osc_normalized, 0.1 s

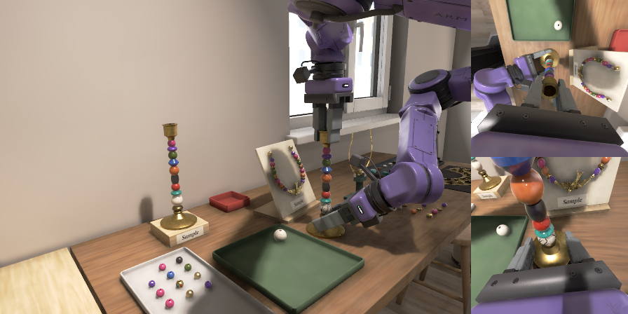R 486 0 28, 83 6 -56, 7 -100 0, 61. L 488 0 224, 0 0 -100, 94 -34 0, 29. Base. Camera 192 621 332, 66 -72 -22, -74 -67 -5

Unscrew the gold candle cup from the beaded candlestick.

[0.000, 0.000, 0.000, 0.000, 0.000, 0.000, -0.28, 0.002, 0.007, 0.001, 0.000, 0.000, 0.328, 0.99, 0.000, 0.000, 0.000]
